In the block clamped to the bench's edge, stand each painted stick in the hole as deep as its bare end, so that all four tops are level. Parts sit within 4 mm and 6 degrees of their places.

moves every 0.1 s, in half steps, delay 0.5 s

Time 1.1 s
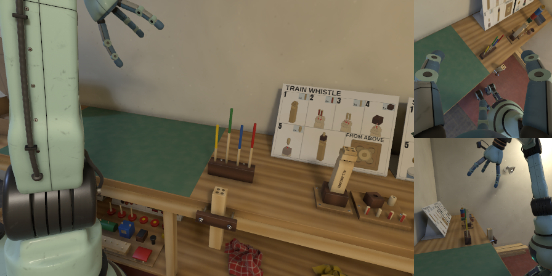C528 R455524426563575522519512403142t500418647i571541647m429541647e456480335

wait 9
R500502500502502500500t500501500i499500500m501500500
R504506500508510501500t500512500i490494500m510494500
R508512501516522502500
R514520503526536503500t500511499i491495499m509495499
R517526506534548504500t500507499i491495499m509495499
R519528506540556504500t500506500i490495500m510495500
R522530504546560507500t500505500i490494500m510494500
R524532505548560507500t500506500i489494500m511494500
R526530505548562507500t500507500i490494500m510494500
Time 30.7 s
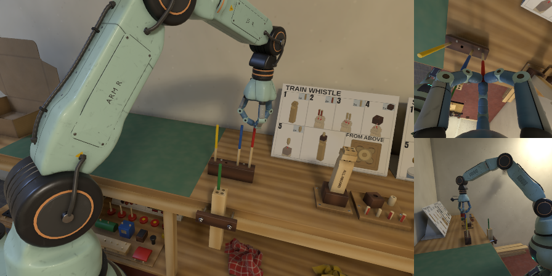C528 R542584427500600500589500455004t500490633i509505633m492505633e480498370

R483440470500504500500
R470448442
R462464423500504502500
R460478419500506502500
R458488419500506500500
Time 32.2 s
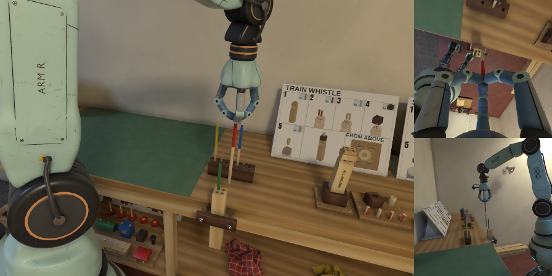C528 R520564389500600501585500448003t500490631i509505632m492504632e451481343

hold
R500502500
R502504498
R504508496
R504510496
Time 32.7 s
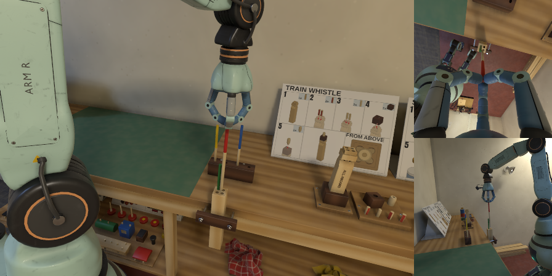C528 R516565385500600500585500447003t500490631i509505632m492504632e445480339

R504510498
R502512500
R500512500
R500510500
R500510500
hold
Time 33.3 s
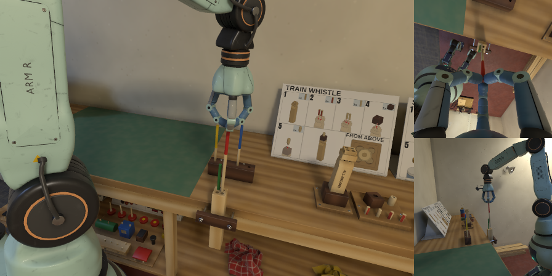C528 R517567385500600500585500447003t500490631i509505632m492504632e446480340

hold
R498502500
R496516502
R494532501
R496554502
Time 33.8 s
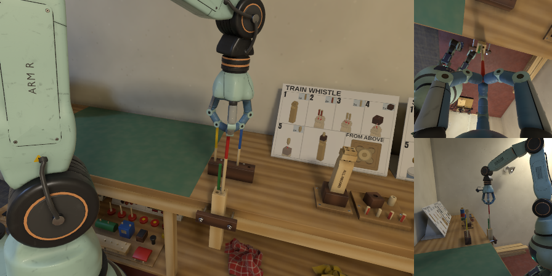C528 R517570385500600500585500447003t500490631i509505632m492504632e447480340

R498570500
R500576500
R500574500
R500560500
R500542500
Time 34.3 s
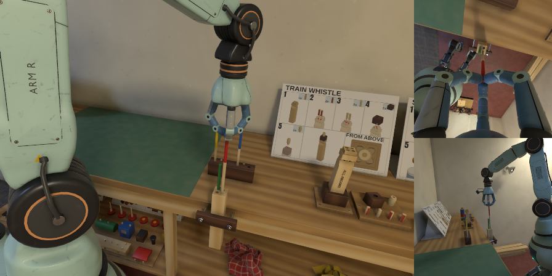C528 R516574385500600500585500447003t500490632i509505632m492504632e447480341

R500526500
R500516500
hold
hold
hold
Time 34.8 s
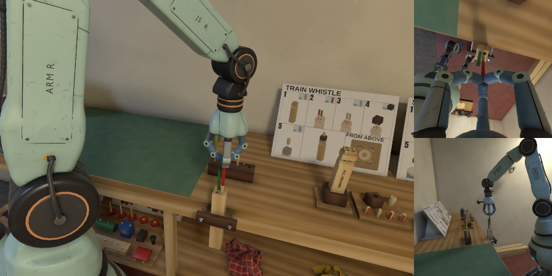C528 R516594385500600500585500447003t500490632i509505632m492504632e456482346

Rt500509494i487493490m513493490
R500498500t500500499i499500500m501500500
R500496500t500498500i502501500m498501500
R500494502t500496500i504502500m496502500
R502482504t500489501i509505499m490506499
R505466511t500488500i510506500m489506500
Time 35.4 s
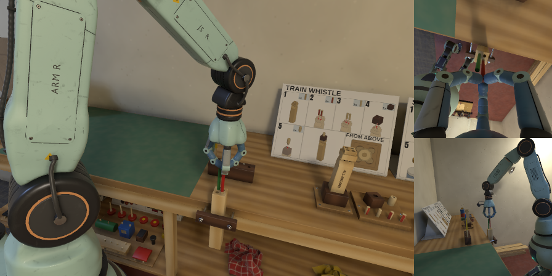C528 R516597385500600500585500447003t500490632i509505632m492504632e457482347

R511448531500494500500t500492500i507504500m492505500
R518442554500486500500t500498500i503502501m496502501
R526448571500484500500
R530460578500484500500
R531472582500484500500
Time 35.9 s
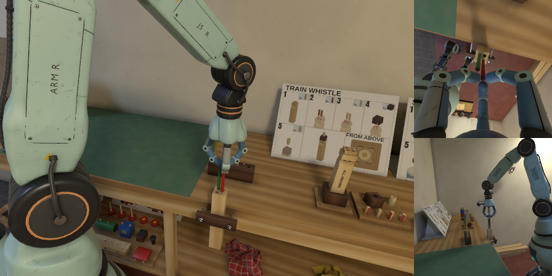C528 R516595385500600500585500447012t500485632i513507632m489507632e456482346

R531478586500484500500
R533490588500484500500
R531498586502484500500
R528504575502488500500
R524508561502492500500
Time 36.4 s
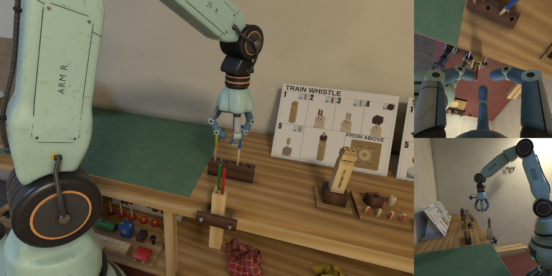C528 R521581400500600500590500457029t500478632i519511632m481511633e459483350

R518510542
R509508527502498498500
R504506515
hold
R500500500500500500500
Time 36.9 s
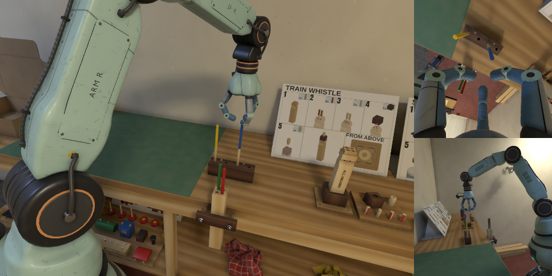C528 R530578423500600500595500470029t500478633i519511633m481511633e471491363

hold
hold
R500518498t500506500i496498500m504498500
R498534498
R498534498i496498500m504497500
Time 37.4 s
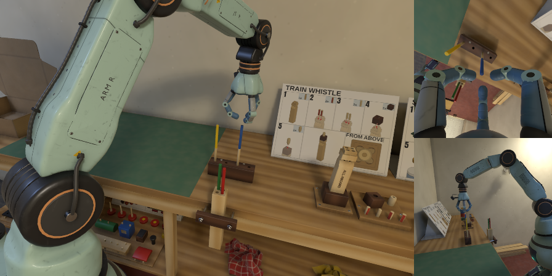C528 R532580430500600500596500472029t500478633i519511633m481511633e475495368

R500524500t500504500i496497500m504497500
R500510500t500503500i496497500m504497500
R500502500t500503500i496497500m505498500
Rt500504500i495498500m505498500
Rt500504500i495498500m505498500
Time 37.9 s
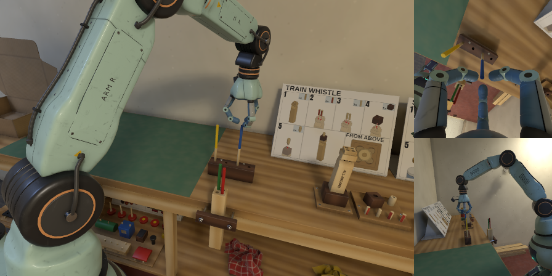C528 R532585430500600500596500472021t500483633i517510633m483510633e475495369

Rt500504500i495498500m505497500
Ri498499500m501499500
Rt500506495i491494492m509494492
Rt500513489i482490483m518490483
R500498500t500518484i477486475m523486474
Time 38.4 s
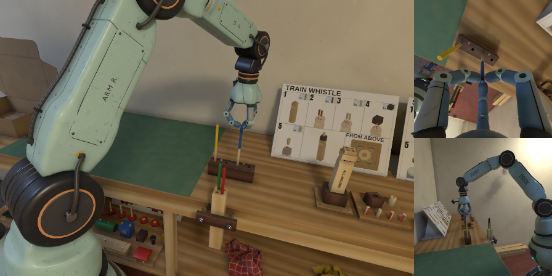C528 R532587430500600500596500472007t500489633i510506633m490506633e476496369

R500482500t500517486i478487477m523487477
R500464500
R498446498500496500500
R495436493500492500500
R477440469500490500500
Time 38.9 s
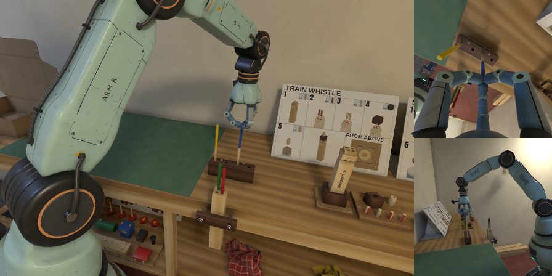C528 R532587430500600500596500472003t500491632i508505632m492505632e476496369

R458452443500488500500
R446466426500486500500
R442478421500484502500
R442486419498484502500
R446492420498486502500
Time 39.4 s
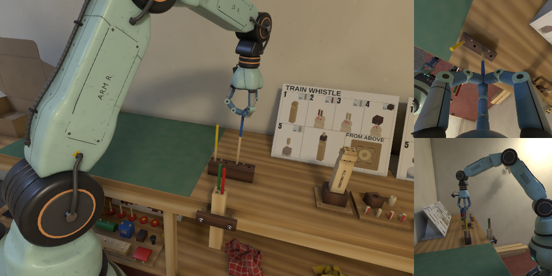C528 R530573427500600500597500477003t500491632i508505632m492505632e471491364

R451496416498486500500
R459500415498486500500
R476504423498488502500
R497508439498492502500
R512508461
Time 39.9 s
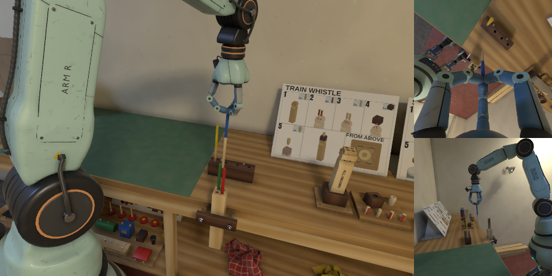C528 R516567408500600501599500490003t500491632i508505632m492505632e458483350

R520506480
R515504492
R506502499
hold
hold
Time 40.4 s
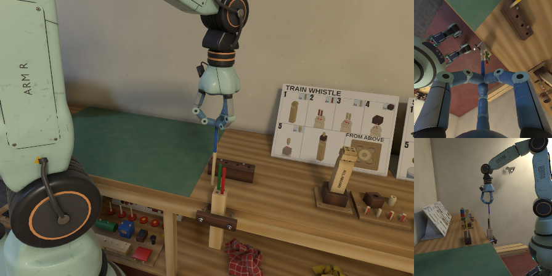C528 R510568388500600501600500500003t500491632i508505632m492505632e444480337

hold
R502504498
R504508496
R504510498
R502510500
R502512500
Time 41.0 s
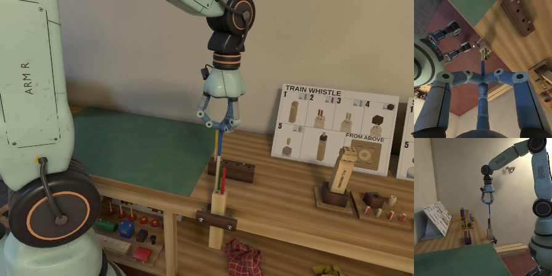C528 R512569387500600500600500500003t500491632i508505632m492505632e444480338

R500512500
R500512500
R500510500
hold
hold
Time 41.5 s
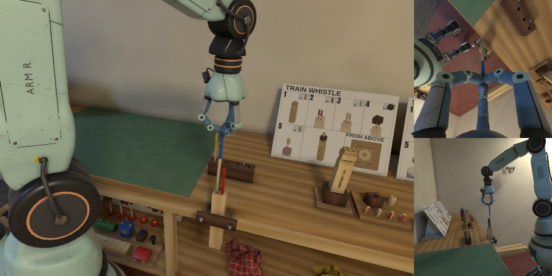C528 R513571386500600500600500500003t500491632i508505632m492505632e445480339

R496520500
R494544499
R496570500
R498586500
R500578500
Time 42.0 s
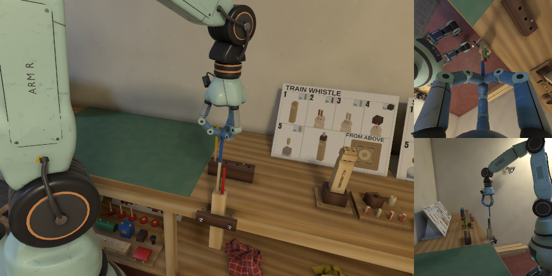C528 R513573386500600500600500500003t500491632i508505632m492505632e446480340

R500558500
R500534500
R498520498
R498508500
R500502500
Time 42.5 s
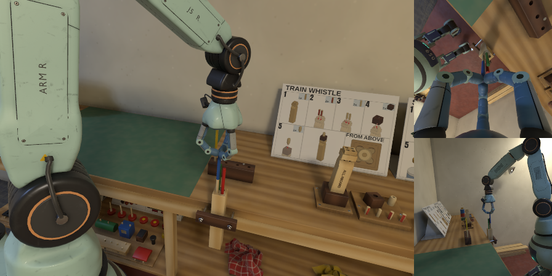C528 R512589386500600500600500500003t500491632i508505632m492505632e451481343

hold
hold
Rt500513490i482489484m518490483
R500498500t500505497i493496495m507496495
Rt500499500i501500500m499500500
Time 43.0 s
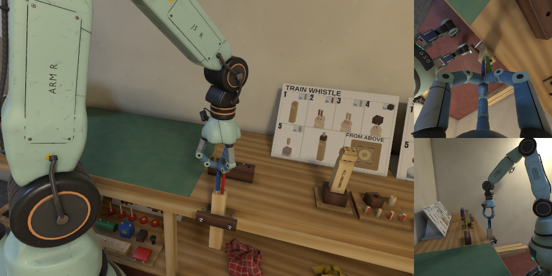C528 R512596386500600500600500500003t500491632i508505632m492505632e455482346

R500494502t500497500i503502500m497502500
R499480506t500495500i504503500m496503500
R500466514t500487500i510506500m489506500
R500452536t500489500m491505500
R501446563500502500500t500493500i506503500
R501454581m498501500
R503468587
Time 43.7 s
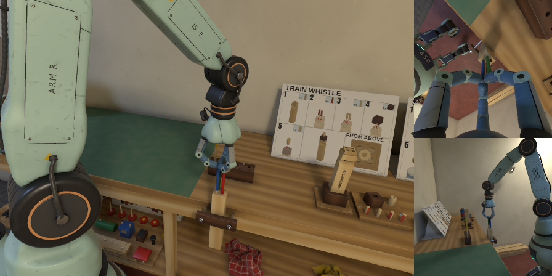C528 R512596386500600500600500500007t500489632i510506632m490506633e454482346

R502480591
R502488595502502500500
R502496595
R502502593502502500500
R503508581
